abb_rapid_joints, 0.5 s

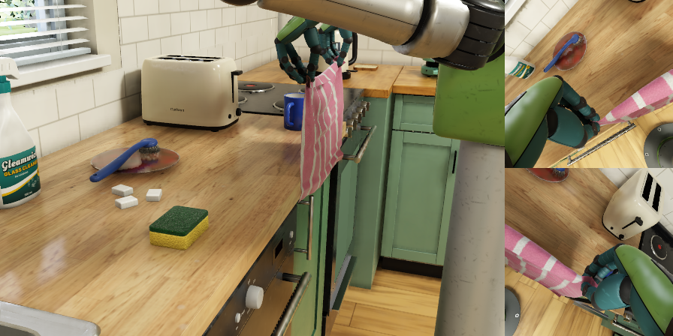R joints 96 44 -76 131 81 -95 74, 396 -103 219, -20 -4 -98, 96 20 -20, 0, tips 16 47 121, 21 61 125, 4 57 124, -13 56 121, -27 59 109. L joints 109 48 -87 138 87 -97 101, 362 137 218, -22 -5 -97, -95 -20 22, 0, tips 15 -34 124, 21 -46 124, 4 -46 124, -13 -47 122, -28 -49 109. Camera -150 1097 391, 52 -79 -32, -83 -55 1
T_ROB_R: MoveAbsJ [96.0,43.7,-75.5,131.0,81.0,-94.8,73.9], vmax, fine, tool0;
T_ROB_R: g_MoveTo 0.0;
T_ROB_R: Set_thumb [16.5,46.9,120.9];
T_ROB_R: Set_index [21.4,60.6,124.6];
T_ROB_R: Set_middle [3.9,57.1,123.7];
T_ROB_R: Set_ring [-12.7,56.3,121.2];
T_ROB_R: Set_little [-27.0,58.7,109.3];
T_ROB_L: MoveAbsJ [108.8,47.5,-86.8,137.5,87.4,-96.8,100.6], vmax, fine, tool0;
T_ROB_L: g_MoveTo 0.0;
T_ROB_L: Set_thumb [15.1,-33.9,123.8];
T_ROB_L: Set_index [21.4,-46.0,124.1];
T_ROB_L: Set_middle [4.5,-45.7,123.9];
T_ROB_L: Set_ring [-12.5,-46.5,121.8];
T_ROB_L: Set_little [-27.6,-49.3,108.9];

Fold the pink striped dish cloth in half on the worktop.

T_ROB_R: MoveAbsJ [93.0,39.6,-78.2,119.3,67.1,-87.5,66.4], vmax, fine, tool0;
T_ROB_R: Set_thumb [17.2,55.5,117.1];
T_ROB_R: Set_index [20.9,52.9,122.1];
T_ROB_R: Set_middle [4.1,55.7,122.9];
T_ROB_R: Set_little [-27.0,59.2,109.3];
T_ROB_L: MoveAbsJ [106.2,48.6,-91.6,127.9,71.7,-92.0,89.8], vmax, fine, tool0;
T_ROB_L: Set_thumb [17.0,-55.2,115.9];
T_ROB_L: Set_index [19.3,-35.1,119.1];
T_ROB_L: Set_middle [4.8,-41.9,121.7];
T_ROB_L: Set_ring [-12.5,-47.3,121.8];
T_ROB_L: Set_little [-27.7,-49.4,108.9];
